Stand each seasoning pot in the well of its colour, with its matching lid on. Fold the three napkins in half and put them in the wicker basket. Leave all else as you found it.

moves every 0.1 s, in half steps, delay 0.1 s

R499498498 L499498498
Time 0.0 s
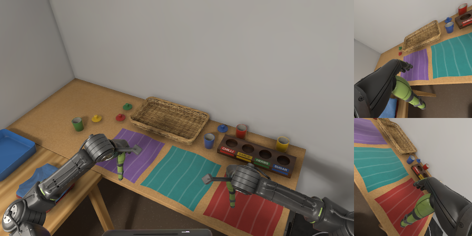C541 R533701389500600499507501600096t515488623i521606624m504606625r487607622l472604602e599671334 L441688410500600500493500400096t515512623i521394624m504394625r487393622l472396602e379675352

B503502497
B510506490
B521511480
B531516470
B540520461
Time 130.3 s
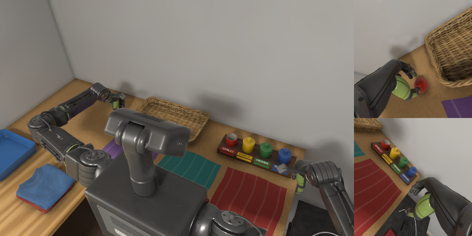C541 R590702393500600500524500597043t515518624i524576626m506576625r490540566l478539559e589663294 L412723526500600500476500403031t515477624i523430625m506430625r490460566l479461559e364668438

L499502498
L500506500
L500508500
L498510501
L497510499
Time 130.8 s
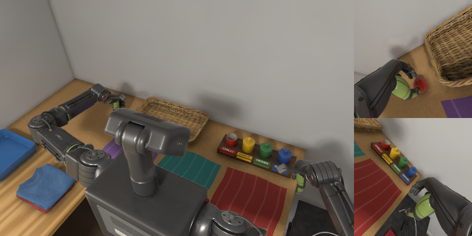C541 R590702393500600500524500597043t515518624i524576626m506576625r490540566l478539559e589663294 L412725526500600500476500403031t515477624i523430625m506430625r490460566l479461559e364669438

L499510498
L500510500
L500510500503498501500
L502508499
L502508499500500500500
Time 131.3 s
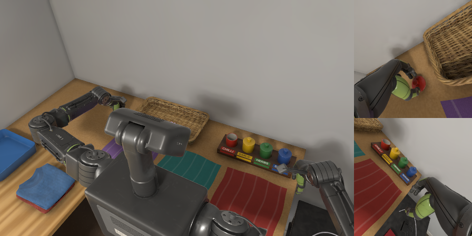C541 R590702393500600500524500597043t515518624i524576626m506576625r490540566l478539559e589663294 L412728526500600501477500403031t515477624i523430625m506430625r490460566l479461559e364669439

L500506500
hold
hold
L501498497
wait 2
Lt500496500i500504500m500504500
hold
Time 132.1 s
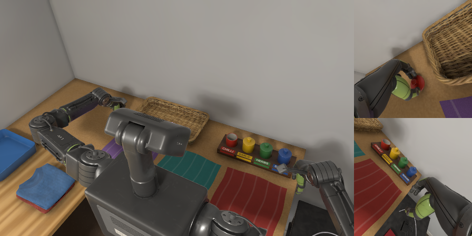C541 R590702393500600500524500597043t515518624i524576626m506576625r490540566l478539559e589663294 L412730526500600500476500403031t515477624i523430625m506430625r490460566l479461559e364669439

L500498500t500496500i500504500m500504500
Lt500496500i500504500m500504500
Li500504500m500504500
Lt500497500i500504500m500504500
Lt500497500i500505500m500504500
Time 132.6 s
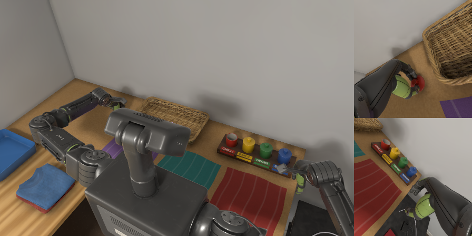C541 R590702393500600500524500597043t515518624i524576626m506576625r490540566l478539559e589663294 L412730526500600500476500403020t515471624i523436625m506436625r490460566l479461559e364669439

Lt500496500i500505500m500504500
Lt500496500i500505500m500504500
Lt500501500m500505500
Li500499500m500505500
Lt501493498i499503499m500502499
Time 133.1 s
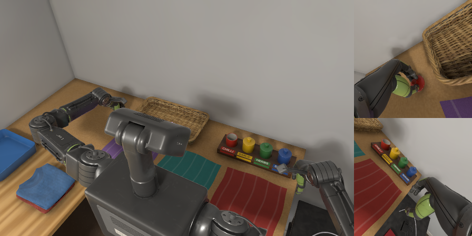C541 R590702393500600500524500597043t515518624i524576626m506576625r490540566l478539559e589663294 L412730526500600500476500403012t515469625i524442626m506441625r490460566l479461559e364669439

Lt502483495i499507497m500503497r500500497l500500498
Lt501485496i499506498m500502498
Li499506498m500504498l501500497
Lt501487496i499507497m500506497r500500497l501499497
hold
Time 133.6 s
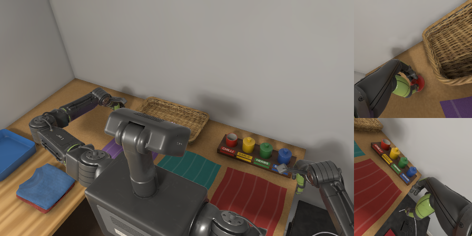C541 R590701393500600500524500597043t515518624i524576626m506576625r490540566l478539559e589663294 L412730526500600500476500403010t515467624i524442625m506442625r490460563l479461558e364669439

Lt502486496i499508497r500500497l500500498
Lr500500497l500500498
hold
Li498507498r500499497l500499498
L500494500
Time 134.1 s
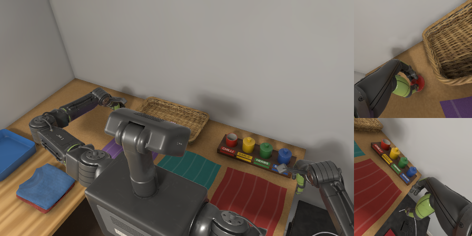C541 R590701393500600500524500597043t515518624i524576626m506576625r490540566l478539559e589663294 L412730526500600500476500403009t514467624i525443625m507442625r490460559l479460554e364669439

L499484498
L501466497t503486495i498508497m499507497r499499499l500499499
L501442497
L503424496
L511414492500502500500r500499499l500499499
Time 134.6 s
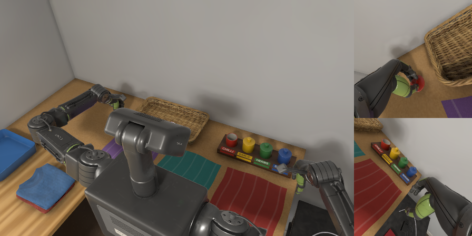C541 R590702393500600500524500597043t515518624i524576626m506576625r490540566l478539559e589663294 L412723526500600500476500403009t515467624i524442625m506442625r490458557l478459552e364668438

L532424483500506500500t503484495i498509497
L559450471500512500500t503482494i498510497m499508497r500499499e507490510
Re499494498 L582476463500516500500t503481493i498510496e513492516
L591490463499516498500t503481494i498511496m500508496
L591494463499516498500
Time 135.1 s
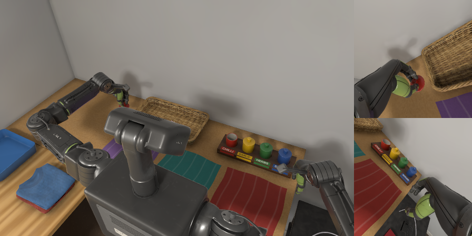C541 R590701393500600500524500597043t515518624i524576626m506576625r490540566l478539559e589662294 L421707521500600501470501405009t515466624i524442626m506442625r490457556l478458551e365666439

L590492461500516500500
L590492461498516501500
L590490461500516500500e533500532
L590490461500516500500e535496531
L590490461500516500500
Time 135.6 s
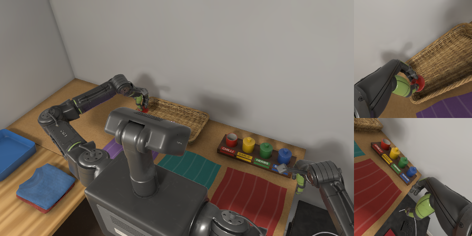C541 R590702393500600500524500597043t515518624i524576626m506576625r490540566l478539559e589662294 L448706509500600500455500411009t515466624i524442625m507442625r490457556l478458551e372667447

L590492461499518498500
L589492462499518498500
L589492462500516500500
L590492461500516500500
L590494461500516500500
